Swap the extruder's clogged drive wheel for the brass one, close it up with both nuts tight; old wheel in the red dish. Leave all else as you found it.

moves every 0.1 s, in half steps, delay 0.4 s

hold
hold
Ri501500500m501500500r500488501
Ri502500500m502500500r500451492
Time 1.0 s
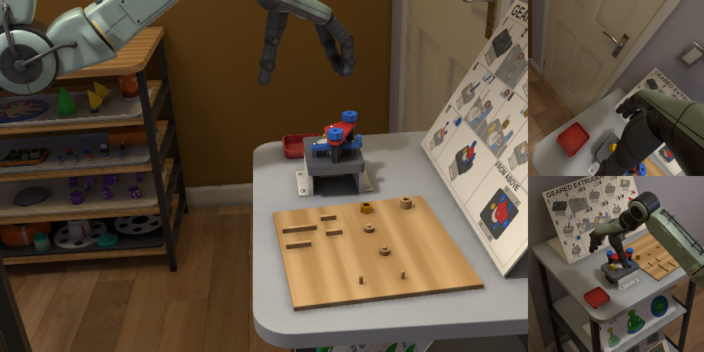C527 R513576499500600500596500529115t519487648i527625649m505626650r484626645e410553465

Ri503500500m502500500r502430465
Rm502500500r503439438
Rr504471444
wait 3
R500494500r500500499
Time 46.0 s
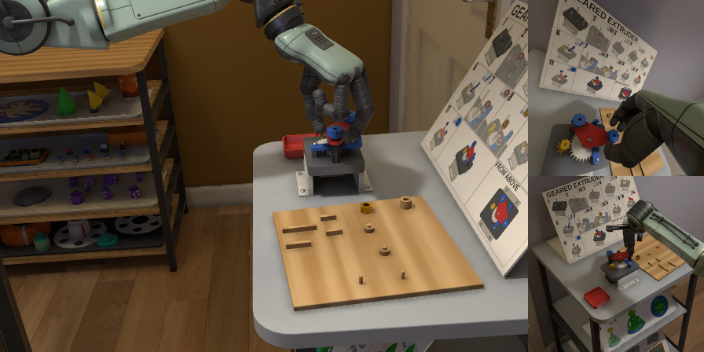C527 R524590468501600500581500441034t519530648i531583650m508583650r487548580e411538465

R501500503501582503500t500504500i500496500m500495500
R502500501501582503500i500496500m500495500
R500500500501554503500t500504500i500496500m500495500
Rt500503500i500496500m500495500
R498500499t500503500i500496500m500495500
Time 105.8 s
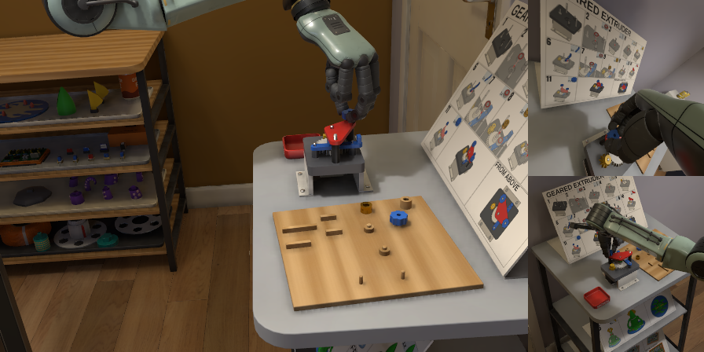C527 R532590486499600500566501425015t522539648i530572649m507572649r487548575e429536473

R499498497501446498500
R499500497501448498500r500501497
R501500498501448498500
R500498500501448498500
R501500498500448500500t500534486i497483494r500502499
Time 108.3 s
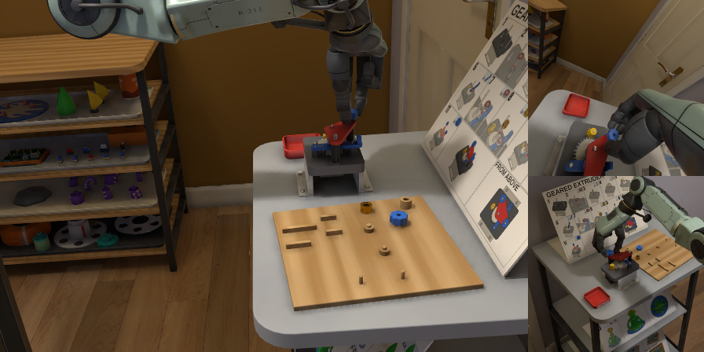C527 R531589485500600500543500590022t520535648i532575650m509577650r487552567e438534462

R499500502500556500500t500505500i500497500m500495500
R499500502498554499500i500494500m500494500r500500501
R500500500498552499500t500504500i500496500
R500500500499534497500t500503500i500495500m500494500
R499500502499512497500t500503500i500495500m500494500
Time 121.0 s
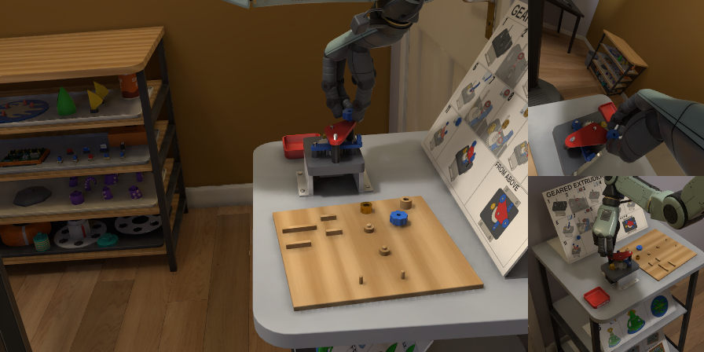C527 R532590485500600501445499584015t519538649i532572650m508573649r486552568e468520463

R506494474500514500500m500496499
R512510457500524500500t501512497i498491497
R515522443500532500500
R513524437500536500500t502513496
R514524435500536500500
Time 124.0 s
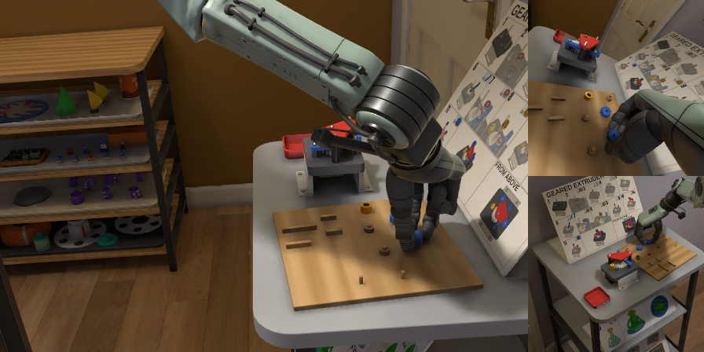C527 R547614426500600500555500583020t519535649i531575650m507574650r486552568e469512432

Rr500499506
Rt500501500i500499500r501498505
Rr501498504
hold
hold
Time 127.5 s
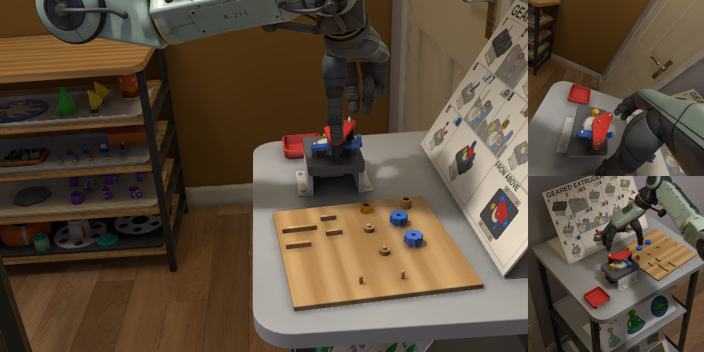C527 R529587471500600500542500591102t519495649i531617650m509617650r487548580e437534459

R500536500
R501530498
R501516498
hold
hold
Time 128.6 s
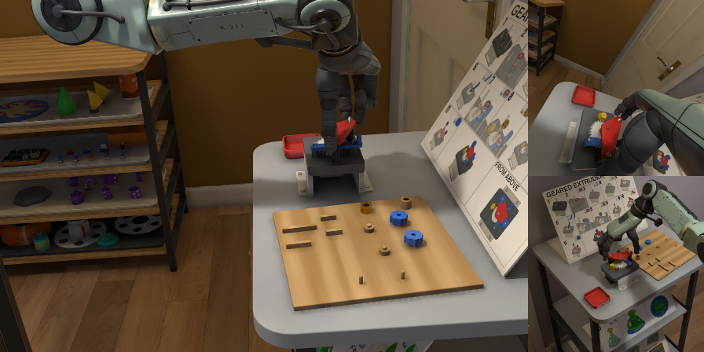C527 R527594476500600500540500591102t519495649i531617650m509616650r487548580e435535460

Rt500501500m500501500
Rt500499500i500501500
Rt500504500i499500500m500497500r500500499
Rt500509501i500497500m500494500r500500497
Rt501513501i500495501m500493500r500500496
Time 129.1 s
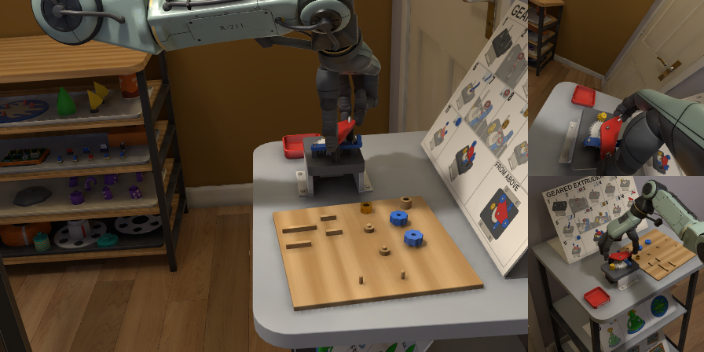C527 R527594476500600500540500591091t519502649i531612650m508612650r487548580e435535460

hold
Ri499495500m500493499r500500496
Ri499495500
R499500502r500500497
Rt500511500m501494500r500501497
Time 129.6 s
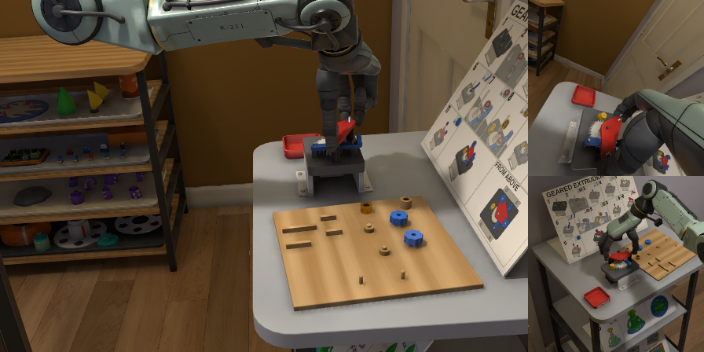C527 R527594476500600500540500591089t519504649i531612651m508611650r487548576e435535460

hold
R500494500r500501497
R500486500
R500478500r500501497
R500472500
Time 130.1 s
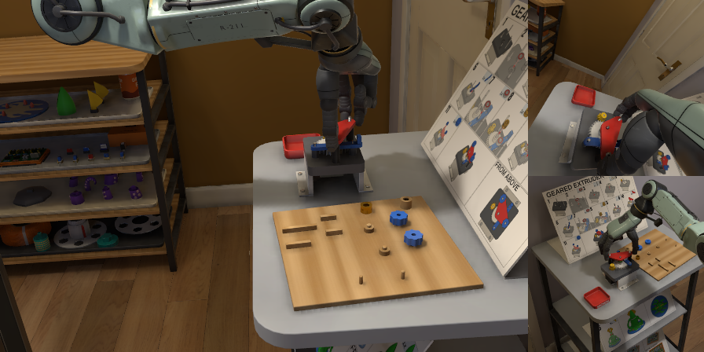C527 R527594476500600500540500591088t519503649i531612650m508610649r487549572e435535460

R495474493
R490480480500496500500r499502499
R479488456500492500500
R467494431500488500500
R458500413499486502500
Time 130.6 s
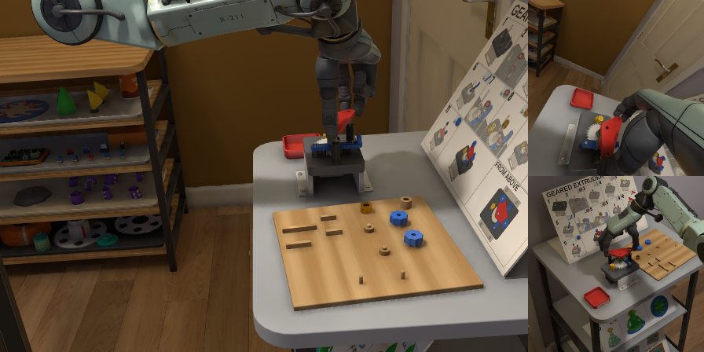C527 R527589476500600500540500592088t519504649i531612650m508610650r487550568e435535460

R454502407499484502500
R453502404499484502500
R453502404499484502500
R457514410499484502500
R463534420499486502500
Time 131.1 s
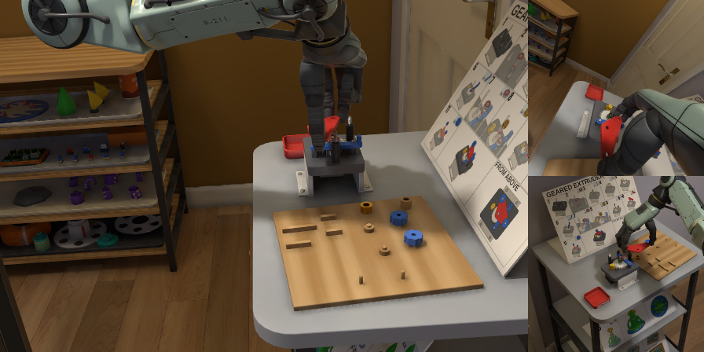C527 R519587459501600500531500595088t519504649i531612650m508610650r486552567e433535457

R474560443498490504500
R485586471496494503500
R495592488
R499576497
R500554500
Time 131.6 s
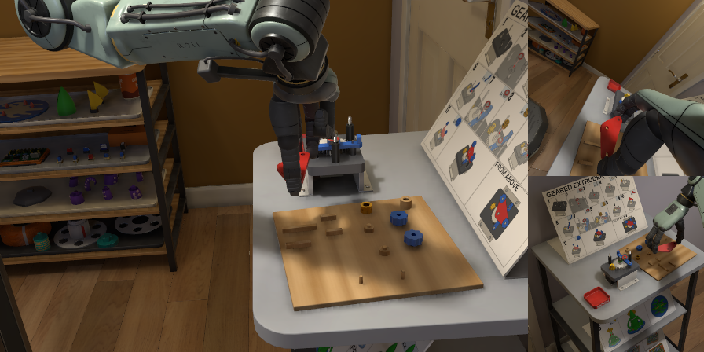C527 R508592435501600501518498598088t519504649i531612650m508610650r486552567e434534449

R499536502
R500520500t500505500i499498500m500497500
Rt499500500i500499500m500499500
Rt500499500i500501500m500501500
hold
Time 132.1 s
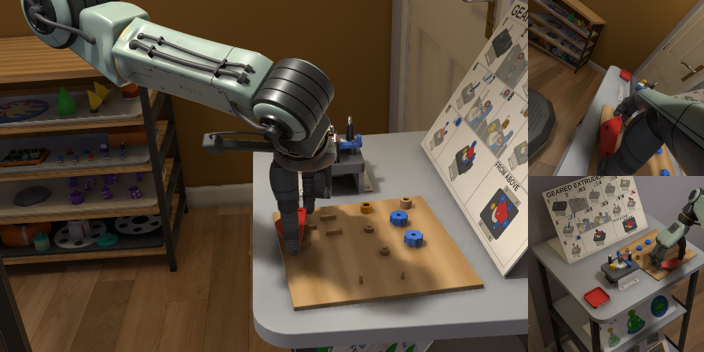C527 R506612432499600500516500599088t519504649i531612650m508610650r486552567e437533446

Rt501500500i500502500m500502500
Rt500499500
Rt500495500i500505500m500506500r500500501
Rt500494500i500505500r500498505
Rm500504500r501497508
Rr501497508
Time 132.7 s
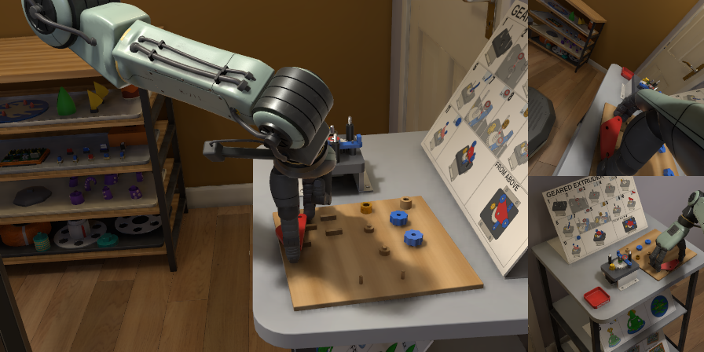C527 R506614432500600500516500599092t519501649i531613650m508612650r486552567e438533446

Ri500499500r500499506
Rr500499505
hold
Ri500499500
hold
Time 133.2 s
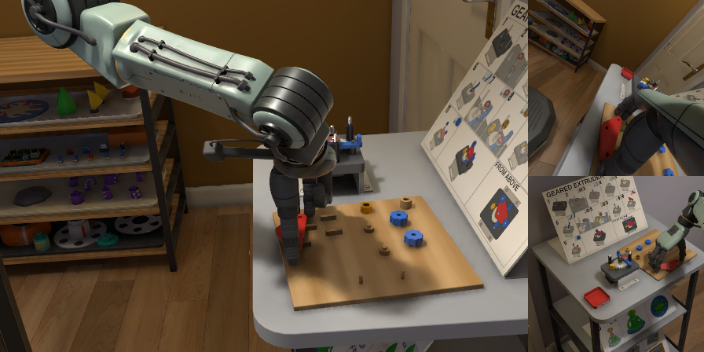C527 R506614432500600500516500599104t519495649i531619650m508617650r487549575e438533446

R500492500
R500480500
R503470508
R506464516
R508468524
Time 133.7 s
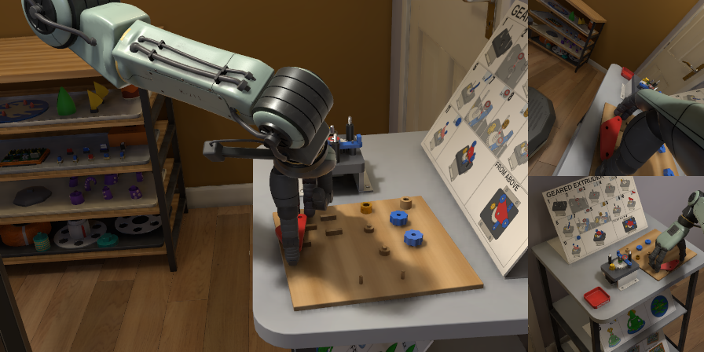C527 R506614432500600500516500599103t519495649i531617650m508617650r487548579e438533446

R510482529
R509492522
R505496509
hold
hold
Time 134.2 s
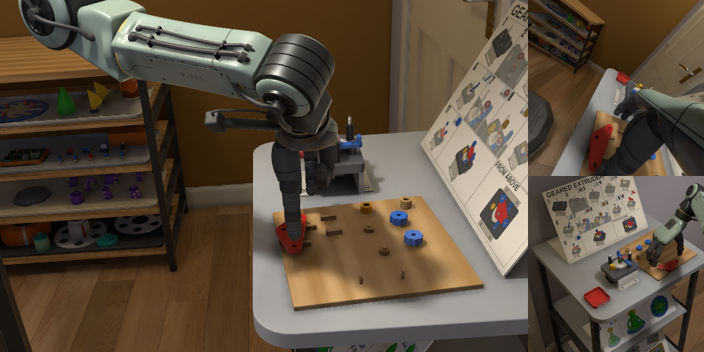C527 R508606436500600499516501599103t519495649i531617650m508617650r487548579e436533449

hold
Rt500499500i498502500m500493499
Rt500496500i494504500m498468491
Rt500494500i491506499m499443467
Rt501493499i492506498m500446447
Rt500496499i494504498
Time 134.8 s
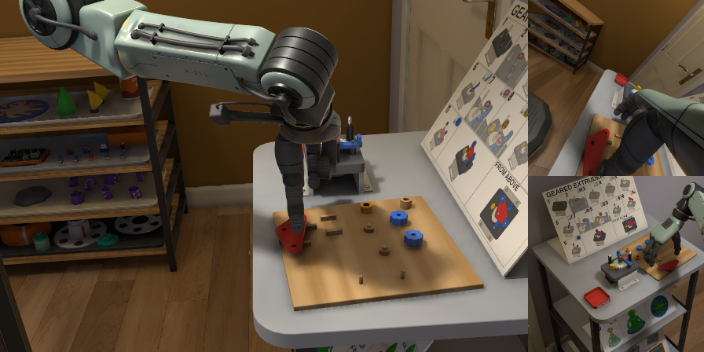C527 R509605438500600500516500599103t519495649i531617650m508617650r487548579e435534450

Ri497502499m502491477
Rt500499500m500497492
Rm500500494
hold
hold
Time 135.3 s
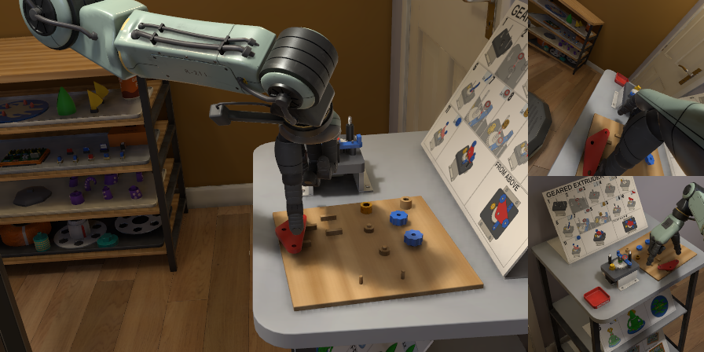C527 R509605438500600500516500599082t520488648i521625649m508554600r487548579e435534450

hold
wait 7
R500486500
R499468502500502500500
R501446507500506500500
R503434512500512500500t500504501i500493502
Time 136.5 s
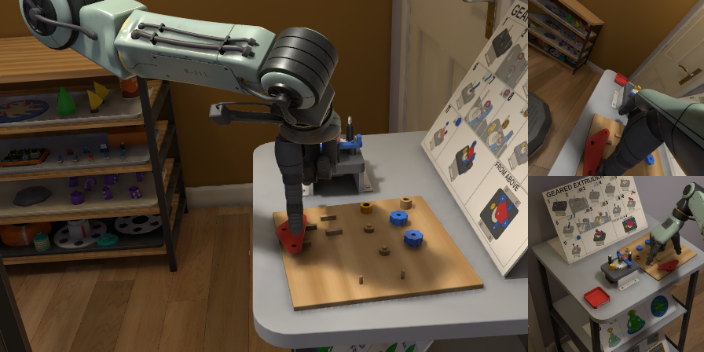C527 R509605438500600500516500599083t520487647i520625648m508553590r487548579e436534450

R506446519502518501500t500507502i500489502
R507464521502520501500t500510501i500487501
R509478522500522500500t500511500i500489500
R510486525500524500500t500510500i500490500
R509492527502526501500i500490500
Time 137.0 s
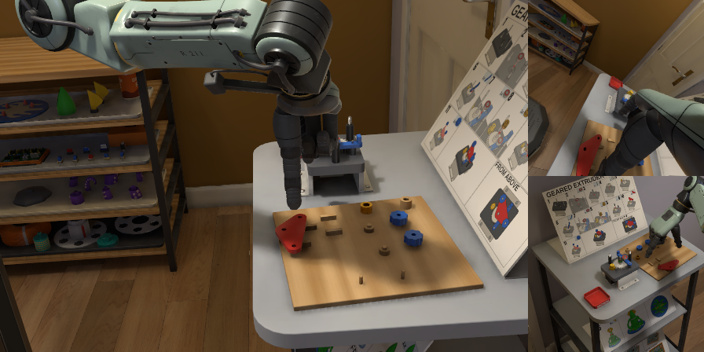C527 R509596439500600499519500598083t520487647i520625648m508553590r487548579e433535451

R507496526501526498500t500505500i500489500
R510498525501526498500t500506500i500489500
R509498527500524500500t500509500i500489500
R509498527500524500500t500509500i500489500
R509498527501526498500t500509500i500489500
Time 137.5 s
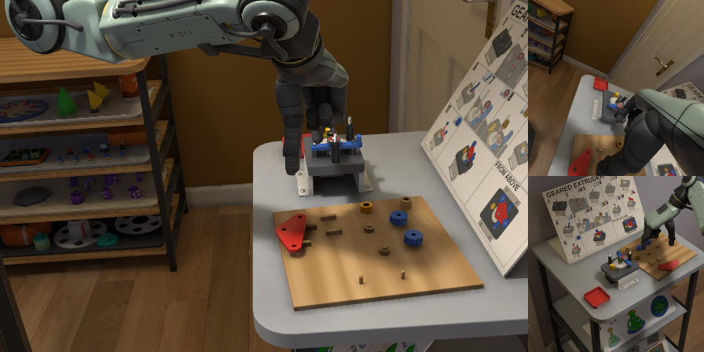C527 R511588446499600500542500591057t520503649i520605650m508553590r487548579e427536455

R509498527501526498500t500509499i501489500
R509498527500526500500t500510500i500495500
R510498525501526498500t500510500i500496500
R509498527501526498500t500511500i500498500
R509498527500526500500t500500499
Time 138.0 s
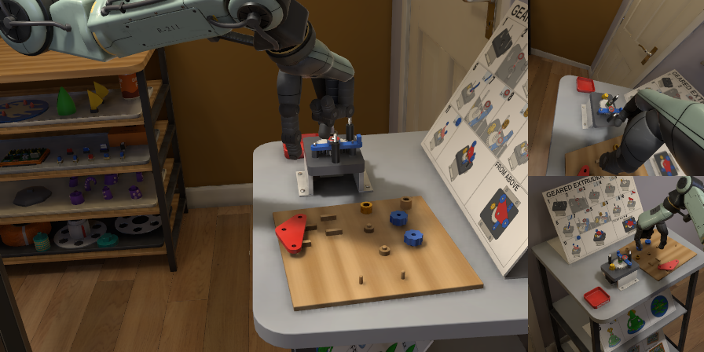C527 R514587454500600500563500578037t520514649i520588650m508553590r487548579e420537460

R507498526498524499500t500503499i500494499m500500498r500500499
R509498527499524497500t500501500i500499500m500500499r500500501
R509498527501526498500t500504500m500500501
R509498527501526498500t500504500m500500501r500500501
R509498527500526500500t500501500i500499500
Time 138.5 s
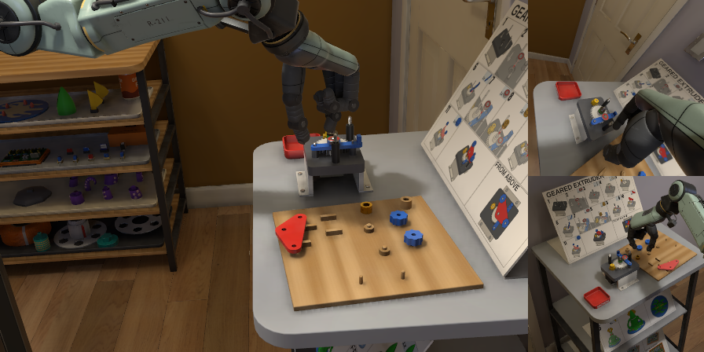C527 R517586461499600500581500559020t520528649i521581650m508553590r487548579e414538463

R509498527500526500500t500504500i500495499m500500498r500500498
R509498527501524498500t500502500i500501500m500500501r500500499
R509498527501524498500m500500501
R512498526500526500500m500500501r500500501
R511498528500526500500
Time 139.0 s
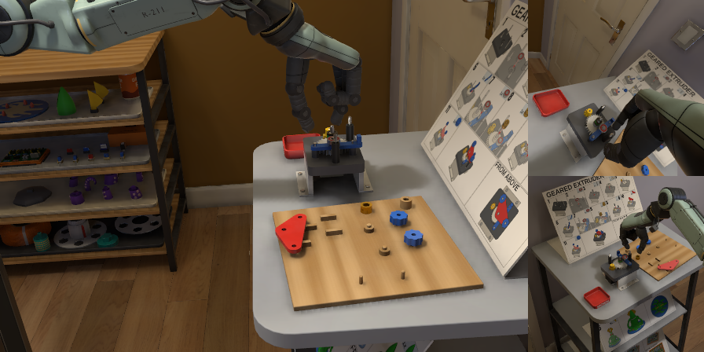C527 R519586468500600500593500537017t520530648i521579650m508552590r487548580e409538465

R510498525500524500500
R508508520500518500500
R505520513501512498500
R501532507500506500500
R499536502500502500500
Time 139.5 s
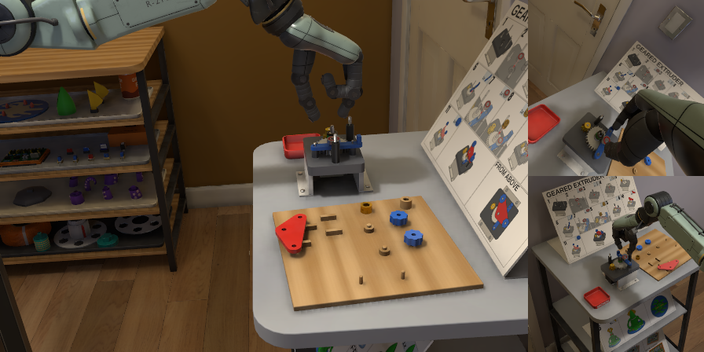C527 R522585476500600500599500513015t520532648i521580650m508552590r487548580e408538464

R500534500
R500528500
R500516500
hold
hold
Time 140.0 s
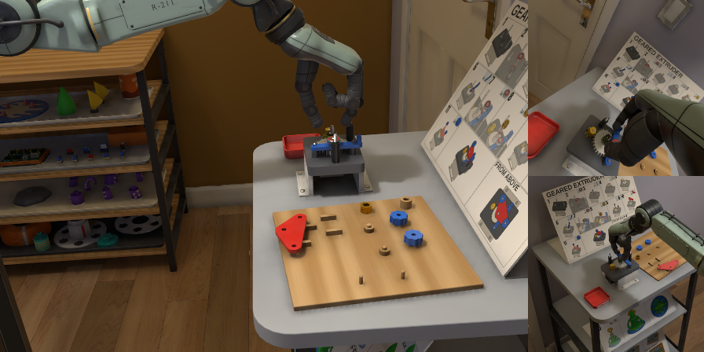C527 R523592479500600500600500502015t520532648i521580650m508552590r487548580e408538464

Rt500501500i500498500
Rt499504500i500495500
Ri500495500
Rt499504500i500494500
Rt500504500i500494500
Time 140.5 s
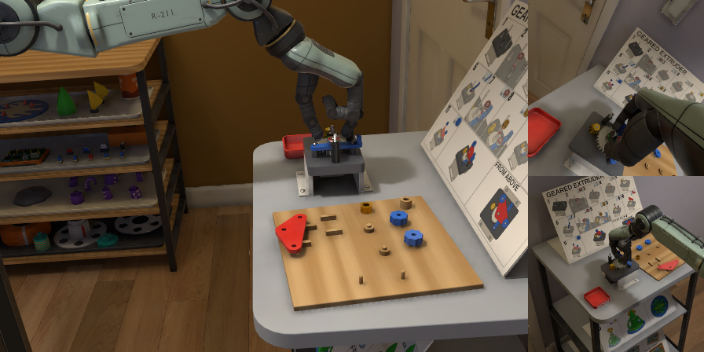C527 R523596479500600500600500502015t520532648i521580650m508552590r487548580e408538464

Ri500494500
Rt500504500
Rt501502500i501496499
Rt501506498i501493497m500500497r500500497
Rt501509497i502489496m500499496r500500496
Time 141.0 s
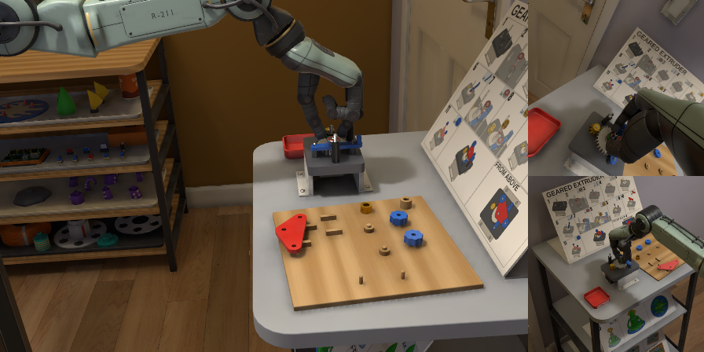C527 R523596479500600500600500503006t519537649i521572651m508552590r487548580e408538464

Rt501510497
Rt501511497m500500496r500500496
Rm500500496
Rm500500496r500500497
Rm500500496r500501497
